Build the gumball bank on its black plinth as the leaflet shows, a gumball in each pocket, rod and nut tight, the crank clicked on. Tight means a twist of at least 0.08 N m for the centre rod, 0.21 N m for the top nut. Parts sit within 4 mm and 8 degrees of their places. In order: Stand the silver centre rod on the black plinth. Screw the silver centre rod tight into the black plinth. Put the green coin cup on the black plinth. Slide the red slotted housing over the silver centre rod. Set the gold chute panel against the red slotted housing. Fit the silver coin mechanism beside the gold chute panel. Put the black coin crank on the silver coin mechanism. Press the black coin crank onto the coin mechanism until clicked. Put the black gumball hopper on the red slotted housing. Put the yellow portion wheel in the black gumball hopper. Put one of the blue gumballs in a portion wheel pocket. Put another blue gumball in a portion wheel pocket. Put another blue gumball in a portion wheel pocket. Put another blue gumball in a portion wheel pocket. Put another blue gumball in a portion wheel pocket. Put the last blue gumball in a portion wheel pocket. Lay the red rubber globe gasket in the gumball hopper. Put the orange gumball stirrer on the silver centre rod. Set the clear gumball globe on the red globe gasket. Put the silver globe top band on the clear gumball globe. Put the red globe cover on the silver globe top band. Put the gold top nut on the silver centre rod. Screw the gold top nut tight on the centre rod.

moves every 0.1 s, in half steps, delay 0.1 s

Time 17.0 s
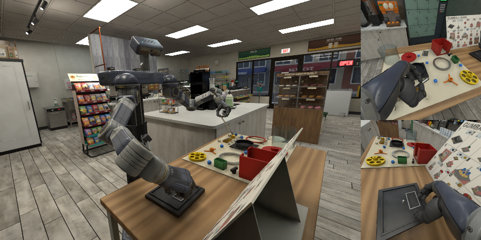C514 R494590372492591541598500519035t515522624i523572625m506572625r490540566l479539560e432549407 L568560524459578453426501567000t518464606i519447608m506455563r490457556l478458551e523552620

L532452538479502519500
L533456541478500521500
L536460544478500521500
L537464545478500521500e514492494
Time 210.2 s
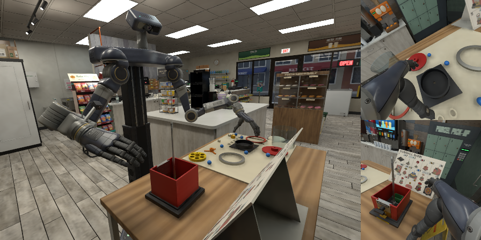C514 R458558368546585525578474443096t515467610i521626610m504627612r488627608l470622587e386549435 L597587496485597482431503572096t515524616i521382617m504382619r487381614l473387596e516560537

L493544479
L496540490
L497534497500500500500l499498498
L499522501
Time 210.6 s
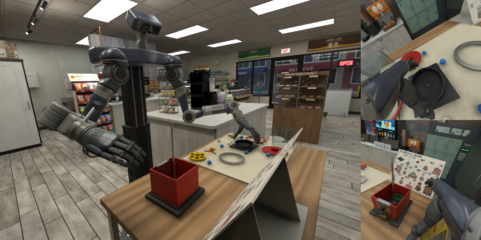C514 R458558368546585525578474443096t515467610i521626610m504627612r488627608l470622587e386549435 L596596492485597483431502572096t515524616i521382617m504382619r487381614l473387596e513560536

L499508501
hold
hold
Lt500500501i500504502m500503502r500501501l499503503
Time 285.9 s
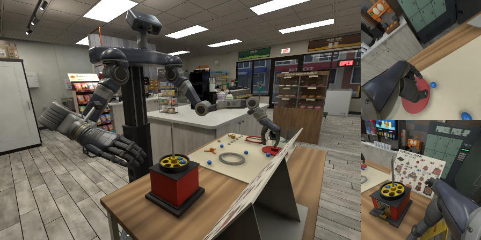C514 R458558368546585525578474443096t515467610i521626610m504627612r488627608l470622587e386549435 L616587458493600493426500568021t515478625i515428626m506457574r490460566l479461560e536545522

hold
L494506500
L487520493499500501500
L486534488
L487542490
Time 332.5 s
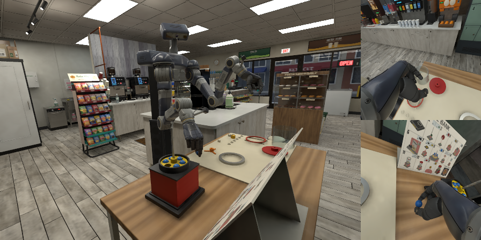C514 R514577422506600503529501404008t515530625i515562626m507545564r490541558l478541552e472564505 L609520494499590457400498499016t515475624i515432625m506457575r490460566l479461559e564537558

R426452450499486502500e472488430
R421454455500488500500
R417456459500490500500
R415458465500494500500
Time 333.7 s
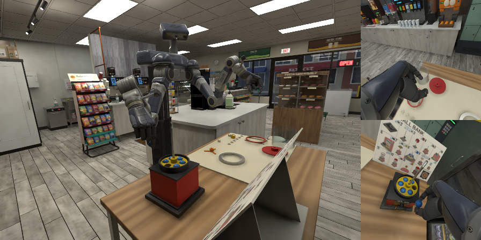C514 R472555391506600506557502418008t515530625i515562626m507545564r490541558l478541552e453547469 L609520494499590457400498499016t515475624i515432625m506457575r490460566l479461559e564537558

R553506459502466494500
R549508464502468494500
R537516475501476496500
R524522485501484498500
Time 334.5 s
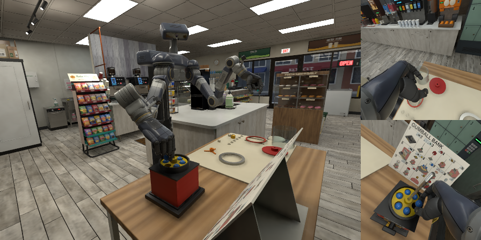C514 R486565380508599511580500440008t515530625i515562626m507545564r490541558l478541552e457541459 L609520494499590457400498499016t515475624i515432625m506457575r490460566l479461559e564537558

R499518504
R499506504
hold
hold
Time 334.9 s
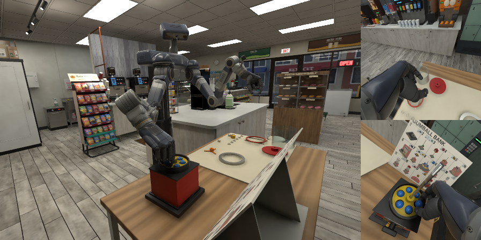C514 R486567380509599510580499440008t515530625i515562626m507545564r490541558l478541552e457542460 L609520495499590457400498499016t515475624i515432625m506457575r490460566l479461559e564537558

R499510504
R501512504
hold
hold
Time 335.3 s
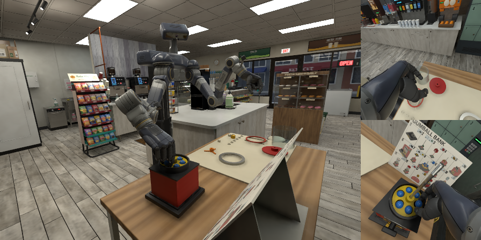C514 R486567380508599510580499440008t515530625i515561626m507545564r490541558l478541552e457542460 L609520495499590457400498499016t515475624i515432625m506457575r490460566l479461559e564537558

Rt501507498i501494498r500501500
Rt500502499i500498499
Rt500499500i500501500r500499500
Rt500498500i500503500r500499500
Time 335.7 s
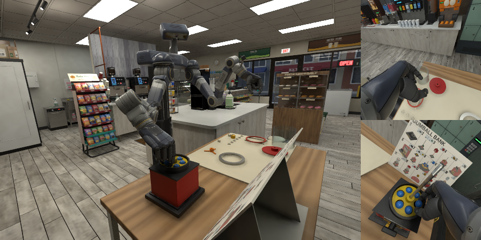C514 R486567380508599510580499440009t515529624i515561626m507545564r490542558l478541552e457542460 L609520495499590457400498499016t515475624i515432625m506457575r490460566l479461559e564537558

Rt500497500i499504500
Rt500495500i499505500
Rt500493500i499509500m500501503r500500503l500499503
Rt500492500m500499507r500499504l500499504
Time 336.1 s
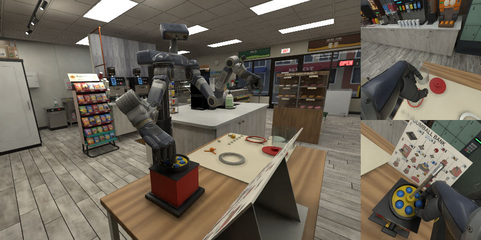C514 R486568380508599510580500440011t515528624i515563625m507545564r490541558l478541552e457542460 L609520495499590457400498499016t515475624i515432625m506457575r490460566l479461559e564537558

Rt500492501i500509500m500500505l500499502
R498510506t500492502m500501503r500500502l500500502
Rt500499501i500500501m500499504r500500504l501499504
Rt501507499i501489499m500499502r500500502l501500502
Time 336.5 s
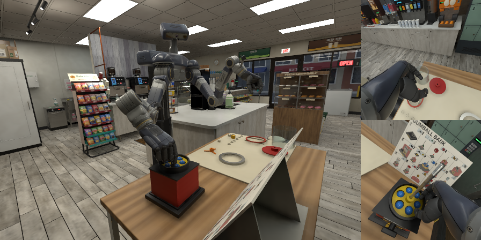C514 R486568380508599510580499440018t515526624i515572625m507545570r490540562l478540556e457542460 L609520495499590457400498499016t515475624i515432625m506457575r490460566l479461559e564537558

Rt501515496i502481495m500499498r500501499l501500499
Rt502519495i503478494r500500497
R496506505t500510498i501490497m500500497r500500497l501501498
R497488503t499499501i499501501m500500497r500500497l501501498
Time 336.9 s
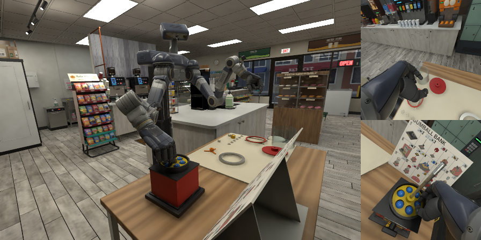C514 R486568380508599510580500440000t516535622i517558623m507544569r490540562l479539556e457542460 L609520495499590457400498499016t515475624i515432625m506457575r490460566l479461559e564537558

R497472501t499490502i499509502m500500497l500501498
R496462499m500500499r500501499
R496460499t500492502i499508502m500500503r500500503l500499502
R497474503
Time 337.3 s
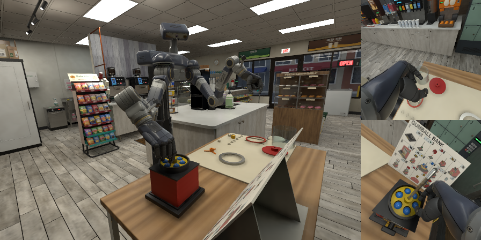C514 R485563379508599511580500440012t515527624i516566625m507544567r490541560l479541554e456539458 L609520494499590457400498499016t515475624i515432625m506457575r490460566l479461559e564537558

R499488504
Rm499500502r500500502l500500502
Rm499500502r500500502
Rm500500502r500500502l500500502
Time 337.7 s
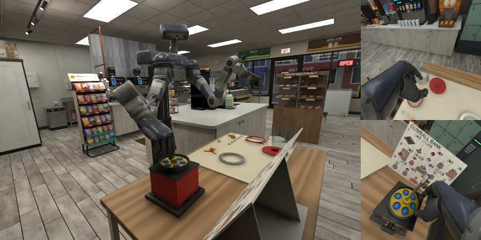C514 R485560379508599511580500440016t515525625i515568626m506544570r490541564l478539557e456539458 L609520495499590457400498499016t515475624i515432625m506457575r490460566l479461559e564537558

Rm500500502r500500502
Rm500500502
Rm500500502l501500501
R501498504m500500502
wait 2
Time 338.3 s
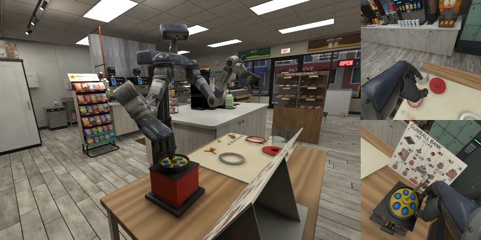C514 R485560379508599511580500440015t515525625i515568626m506543574r490541566l479539559e456539458 L609520494499590457400498499016t515475624i515432625m506457575r490460566l479461559e564537558

hold
Rt500499500i500502500
Rt499491502i499511502
Rt499479501i499522501
Rt500470499i500531498
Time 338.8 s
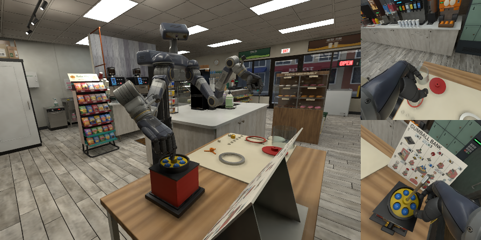C514 R485560379508599511580500440031t514516626i514580627m506543574r490541566l479539560e456539458 L609520494499590457400498499016t515475624i515432625m506457575r490460566l479461559e564537558

Rt501476498
Rt501482497i501514497
hold
hold
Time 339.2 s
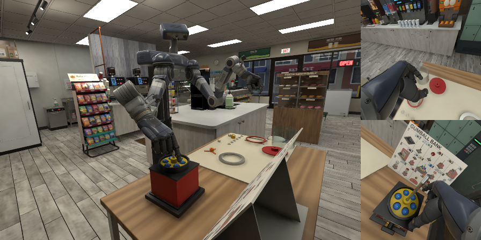C514 R485560379508599511580500440070t515489623i515604624m506543574r490541566l479539560e456539458 L609520494499590457400498499016t515475624i515432625m506457575r490460566l479461559e564537558

Ri500501500
hold
R498492506t500505501i500489501 L502496507
R499470510t500511502i500489502 L515488516
R496444516503500499500t500514501i500488500e489484490 L531478526
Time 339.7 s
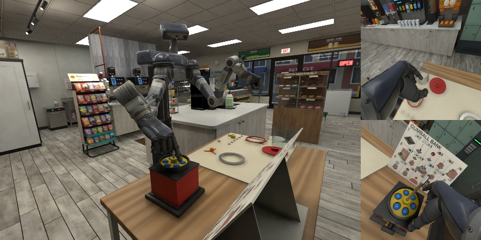C514 R485559380508599511580500440065t515491624i515598625m506543574r490541566l479539560e456539457 L610519495499590457400498499016t515475624i515432625m506457575r490460566l479461559e565536558

R498420525t500512498i500487490e486476486 L547466536
R499404532503502499500t500510493i500488487e490474481 L557458544
R504400536504502499500t500511485i501489484e493470478 L560456547
R509402539504502499500t500510485i501490491 L556460546
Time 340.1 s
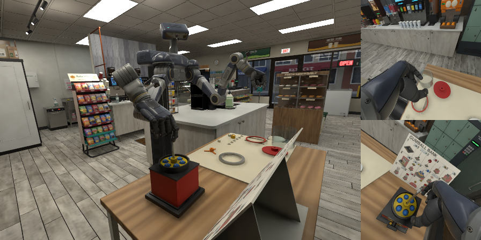C514 R485541385509599513579501439039t516508620i515581614m506543574r490541566l479539560e453533454 L621512503499590457400498499016t515475624i515432625m506457575r490460566l479461559e572530560

R519404543504502499500t501511489i502490496e488464479 L546466538
R528410546505502498500t501512495i501494499e474460482 L533476527
R542426553507504498500i501495500e468460489 L515486516
R557446559509506499500t500502500i500496500e470468494
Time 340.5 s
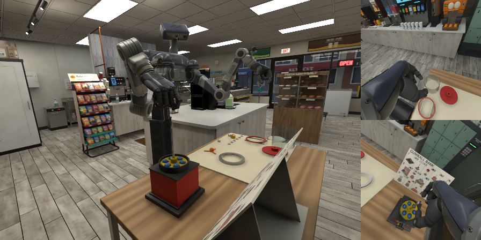C514 R491521394510598515578502437019t517522607i517570608m506543574r490541566l479539560e448525450 L630506509499590457400498499016t515475624i515432625m506457575r490460566l479461559e577526561

R574476561510506497500t500499500e477480500
R583504558508506496500t500499500e493498502
R585526552508506496500t501503500e518520504
R586540546507506498500t500501499i500498499e532534505
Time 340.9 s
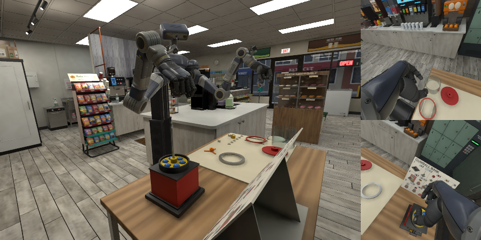C514 R507518407511597521575505434016t517524607i517567608m506543574r490541566l479539560e447525451 L630505510499590457400498499016t515475624i515432625m506457575r490460566l479461559e577526561

R583550541505506498500t500505498i501494498m500500498r500500498l500500498e537538509
R578558537505506498500t500501499i500498499m500501500r500499500l500499500e536542513
R574562535505506498500t501505499i501497499m500500498r500500498l500500499e535540515
R573564535504506499500t500500501i499503501m500500501r500500501l500500501
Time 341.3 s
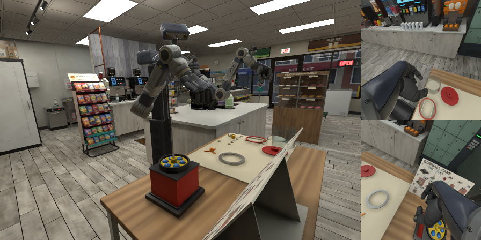C514 R526530415514596525572508431011t517527605i518564607m506544573r490540565l479539559e455534454 L630506509499590457400498499016t515475624i515432625m506457575r490460566l479461559e577526561

R573564535504506499500
R575564533503506499500
R575566533503508499500
R573566535504508499500
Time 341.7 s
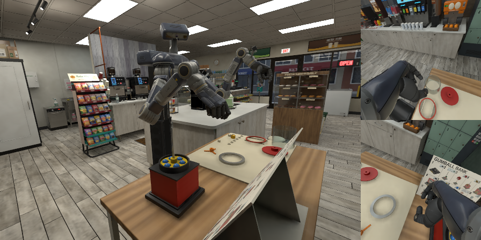C514 R542545422515595528568510428012t517528606i517566607m506543574r490540566l479539559e463542458 L630505509499590457400498499016t515475624i515432625m506457575r490460566l479461559e577526561

R573564535504508499500
R574562537503508499500
R574560542503508499500
R573558545503508499500
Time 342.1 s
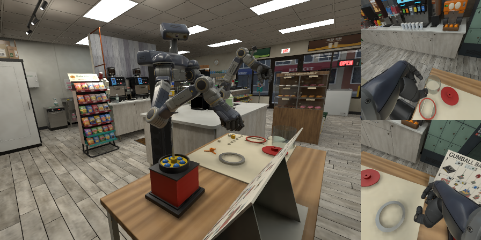C514 R559560430517594530564513424012t517527606i517566607m506543574r490540566l479539559e471547462 L630505509499590457400498499016t515475624i515432625m506457575r490460566l479461559e577526561

R572554549503508499500
R572552554503508499500
R573548558503506499500
R571544562503506499500
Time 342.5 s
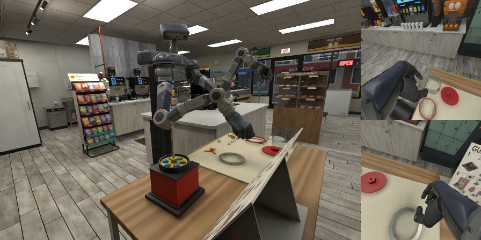C514 R576572441519593532560515421012t517527606i517566607m506543574r490540566l479539559e480550466 L630505510499590457400498499016t515475624i515432625m506457575r490460566l479461559e577526561

R570540566503506499500e544500507
R569538569503506499500e547496506
R568532571501506498500e552494508
R567528575501506498500e555494511
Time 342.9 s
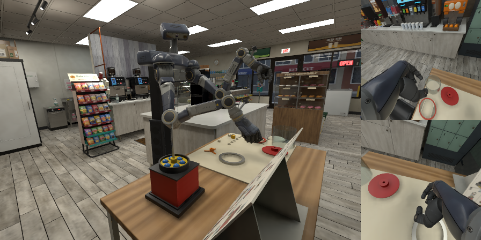C514 R592581455521592533556517419012t517527606i517566607m506543574r490540566l479539559e491549468 L630505510499590457400498499016t515475624i515432625m506457575r490460566l479461559e577526561

R565526579e557492512
R563522580501504498500e560488515
R559516583e563486519
R559512585503502499500e565482521
